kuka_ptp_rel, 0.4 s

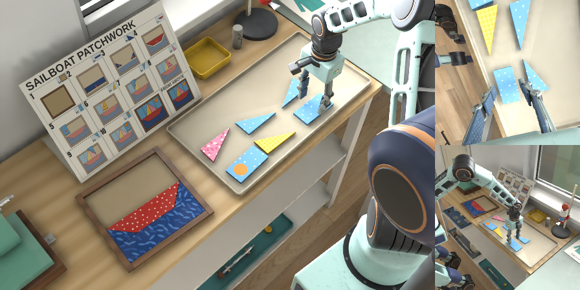R joints 45 46 20 99 -23 39 -108, 476 -257 59, 0 0 -100, 100 9 0, 61. Torso joints 346. Base. Camera -101 482 1177, 45 -33 -83, -59 -80 -1

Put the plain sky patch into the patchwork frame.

PTP_REL {A1 0.73, A2 0.96, A3 -0.18, A4 -0.90, A5 -0.20, A6 -0.06, A7 -0.92}
